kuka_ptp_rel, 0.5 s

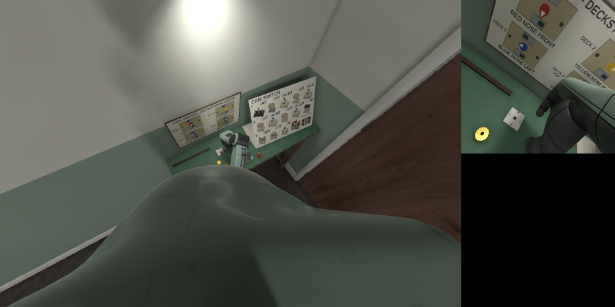R joints 21 4 93 23 -68 -41, 575 -93 93, 0 0 -100, 96 29 0, 28, tips 20 24 148, 20 88 150, 8 53 89, -13 49 80. Torso joints 805. Camera 91 -14 965, 44 -10 -89, -22 -98 0

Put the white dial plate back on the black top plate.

PTP_REL {A1 -4.97, A2 1.79, A3 -8.65, A4 -1.22, A5 8.27, A6 2.08}
